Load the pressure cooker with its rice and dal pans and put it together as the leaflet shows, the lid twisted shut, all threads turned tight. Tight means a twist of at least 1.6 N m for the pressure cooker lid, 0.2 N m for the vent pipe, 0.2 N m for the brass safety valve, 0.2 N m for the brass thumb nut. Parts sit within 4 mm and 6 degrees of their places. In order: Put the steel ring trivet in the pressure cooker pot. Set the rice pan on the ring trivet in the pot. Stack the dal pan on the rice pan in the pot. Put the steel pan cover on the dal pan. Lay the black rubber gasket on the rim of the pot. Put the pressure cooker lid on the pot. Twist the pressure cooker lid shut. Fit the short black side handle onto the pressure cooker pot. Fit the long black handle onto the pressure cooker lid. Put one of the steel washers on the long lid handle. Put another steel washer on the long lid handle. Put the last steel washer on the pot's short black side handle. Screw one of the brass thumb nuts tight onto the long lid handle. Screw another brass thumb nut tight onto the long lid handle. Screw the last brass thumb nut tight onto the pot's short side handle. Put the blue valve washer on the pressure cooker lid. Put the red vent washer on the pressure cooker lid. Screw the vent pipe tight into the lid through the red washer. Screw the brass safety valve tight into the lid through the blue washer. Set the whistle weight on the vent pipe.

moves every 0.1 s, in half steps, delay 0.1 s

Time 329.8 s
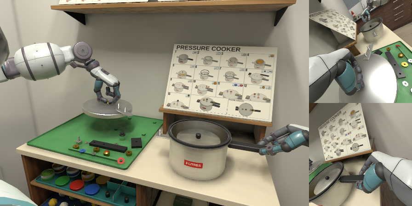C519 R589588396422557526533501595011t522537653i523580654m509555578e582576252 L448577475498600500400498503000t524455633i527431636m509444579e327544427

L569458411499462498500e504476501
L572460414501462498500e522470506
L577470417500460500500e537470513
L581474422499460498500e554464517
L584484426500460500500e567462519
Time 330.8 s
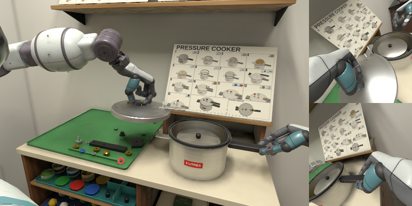C519 R589588396422557526533501595011t522537653i523580654m509555578e582576252 L492566435500600500425500433000t524455633i527431636m509444579e359525434

L589496447500464500500e627464501
L587498454502466499500e623470496
L583500463502468499500e617470489
L580500468502470499500e612474485
L579500471500474500500e609484481
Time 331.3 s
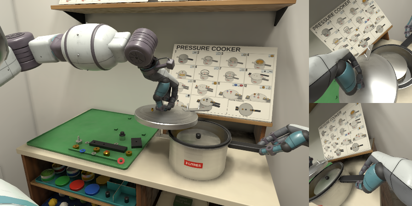C519 R589588396422557526533501595011t522537653i523580654m509555578e582576253 L514566423500600499449499414000t524455633i527431636m509444579e390517433

L579500471500474500500e607482475
L578502473502474499500
L576500474502474499500
L570502475502476499500
L558500478502480499500e577492469
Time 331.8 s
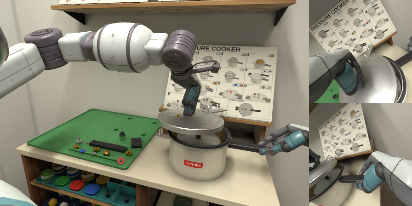C519 R589588396422557526533501595011t522537653i523580654m509555578e582576252 L533567417500600499468499405000t524455633i527431636m509444579e411515428

L534498487e544492480
Le512494493
hold
hold
Lt503484492i504518487
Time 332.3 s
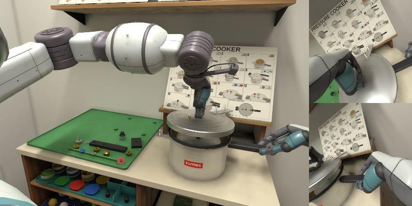C519 R589588396422557526533501595011t522537653i523580654m509555578e582576252 L539568415500600500474500403000t524455633i527431636m509444579e422514423

hold
L500500500
L499512498506506498500
L501524496510510497500
L500528494510508497500
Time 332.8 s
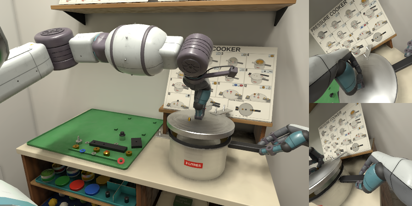C519 R589588396422557526533501595011t522537653i523580654m509555578e582576252 L539570415500600503471503404000t524455633i527431636m509444579e421515424

L499522496
L499512498
hold
L500498500
hold
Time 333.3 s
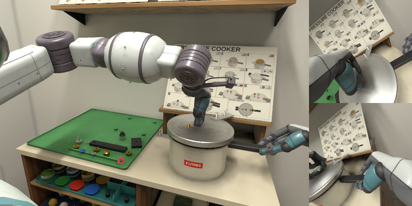C519 R589588396422557526533501595011t522537653i523580654m509555578e582576252 L539574415501600506470506405000t524455633i527431636m509444579e421517425

hold
L500498500500502500500
L498498501498504501500
L497500503498506501500
L497504503
L498508501e496498501
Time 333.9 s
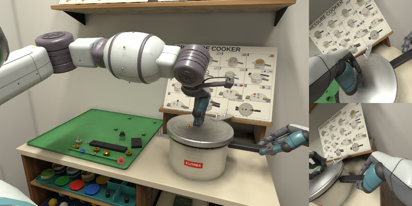C519 R589588396422557526533501595011t522537653i523580654m509555578e582576252 L538574415501600505467505406000t524455633i527431636m509444579e420518425

L500508500500502500500
L500506500
L500506500
L500506500
hold
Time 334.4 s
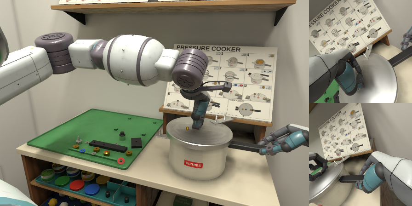C519 R589588396422557526533501595011t522537653i523580654m509555578e582576252 L538577415501600505466505406000t524455633i527431636m509444579e420519426

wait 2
L500500500t501492496i502510494
Lt500499500i500501500
Lt500501500i500499500
hold
L498502501t500501499i500499499
Lt500501500
Lt500505500i499495500m500500501
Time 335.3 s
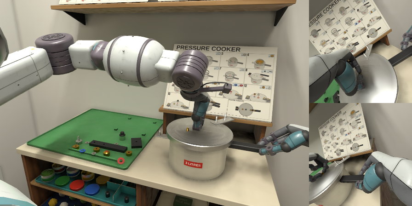C519 R589588396422557526533501595011t522537653i523580654m509555578e582576252 L538578415501600505466505406000t525458633i527430636m509444579e420519426

L500500500t500510501i499489499m500501506
Lt500511500i499487499m500502509
Lt500510501i499489500m500502509
Lt500508501i499493501m500500507
Lt499504499i499496500
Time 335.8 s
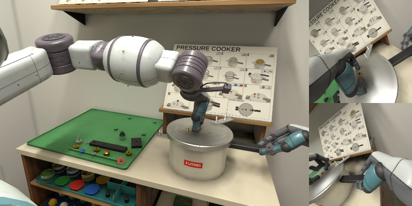C519 R589588396422557526533501595011t522537653i523580654m509555578e582576252 L538578415501600505466505406021t525471634i526414635m509446590e420519426

Lt499503499m500500503
hold
Lt500499500m500500501
Lt500498500
L502484501500498500500
L505458503500496500500
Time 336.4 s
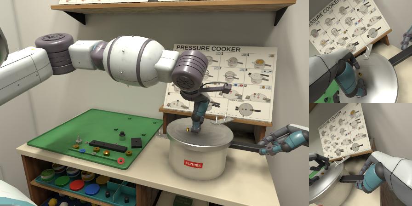C519 R589588396422557526533501595011t522537653i523580654m509555578e582576252 L538578415501600505466505406023t524472633i525412635m508446593e420519426

L515450508500486500500
L529468515498474501500e545480474
L543488522498464501500e562490467
L548494524498460501500e567496463
Rt504530489 L546496525500460500500
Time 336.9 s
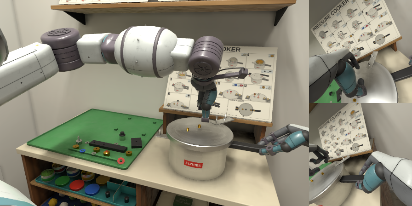C519 R589588396422557526533501595011t522537653i523580654m509555578e582576252 L546569419500600502490502401023t524472633i525412635m508446593e431515419

L544496525500462500500
L546496525499462498500
L547496527499460498500
L546496525500460500500
L546496525500460500500
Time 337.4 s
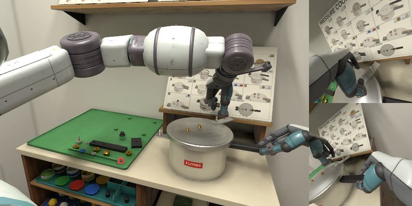C519 R589588396422557526533501595011t522537653i523580654m509555578e582576252 L557568425500600500522500402023t524472633i525412635m508446593e446517410

L541506520501466498500e570514444
L529524517501474498500e551516457
L517538510502484499500e531522475
L507546504
L502542501
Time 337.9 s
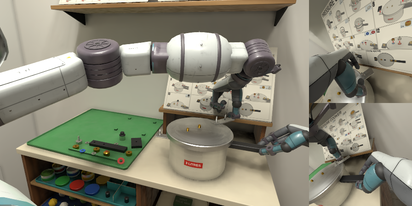C519 R589588396422557526533501595011t522537653i523580654m509555578e582576252 L564575429500600499544499410023t524472633i525412635m508446593e462524398

L500538500
L500528500
hold
hold
hold
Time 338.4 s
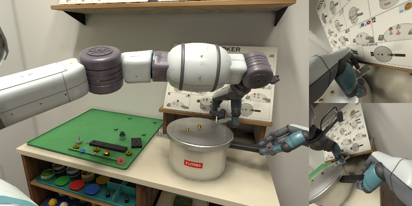C519 R589588396422557526533501595011t522537653i523580654m509555578e582576252 L565581430500600500544500410023t524472633i525412635m508446593e462527399

L505500488500512500500
L512500476500524500500
L515500465500534500500
L514500461500536500500i500501500
L513500457499538498500i500502500e476486519
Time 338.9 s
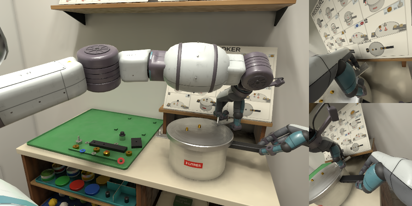C519 R589588396422557526533501595011t522537653i523580654m509555578e582576252 L567580424500600500527500404023t524472633i525411635m508446593e460526401

L509500456499538498500e476482519
L505500455498540501500
Re500498500 L502500454498540501500i500502500e474508526
L498500455498538499500e471524532
L495502458498536499500e475522530
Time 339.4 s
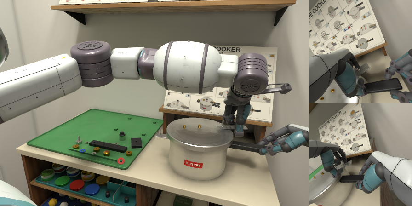C519 R589588396422557526533501595011t522537653i523580654m509555578e582576252 L569580413500600500492500400022t524471633i525412636m508446593e454524406

L495500466500532500500e473510524
L496500470500524500500e479502516
L498502476498514501500i501508497e491500506
hold
Li501504498
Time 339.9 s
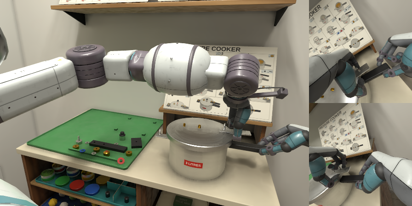C519 R589588396422557526533501595011t522537653i523580654m509555578e582576252 L568580406500600500471500404022t524472633i525414635m508446593e449526411

hold
Li500501500
hold
L499500498500502500500
L497500495500506500500i500500501
L495500491500508500500i500499500
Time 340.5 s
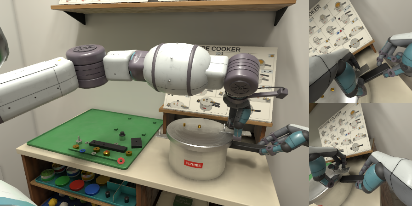C519 R589588396422557526533501595011t522537653i523580654m509555578e582576252 L568580406500600500470500404021t524471633i525414634m508446593e448526412

L495500489500510500500i500499500
L497500488500510500500
L495500489500510500500
L495500489500510500500
L495502489500510500500
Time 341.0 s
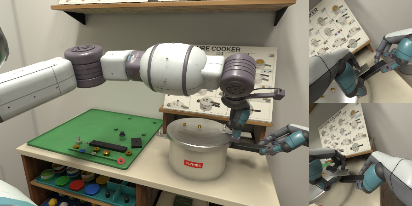C519 R589588396422557526533501595011t522537653i523580654m509555578e582576252 L567580403500600500463500407022t524471633i525412635m508446593e446527413

L495502489500510500500
L494500487499510498500i500503500
L494500485500510500500
L500500500500500500500i500507499
L503502503500498500500i501509498
